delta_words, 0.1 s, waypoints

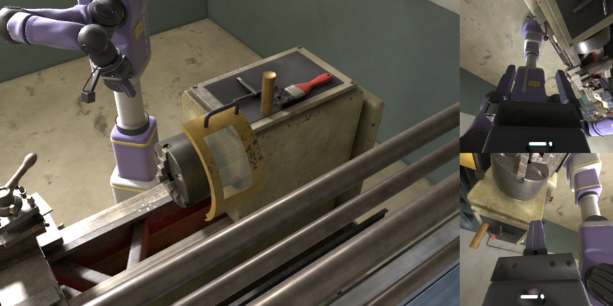R -240 709 977, 30 93 20, -89 20 40, 0. L -22 536 1297, 0 100 0, -18 0 -98, 68. Camera 2093, 1 68 73, 100 -1 0

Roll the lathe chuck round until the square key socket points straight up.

R left 22 down 62 near 27 tipaway 6 cw 9 tipright 7 open 1 L left 1 near 1 tipaway 0
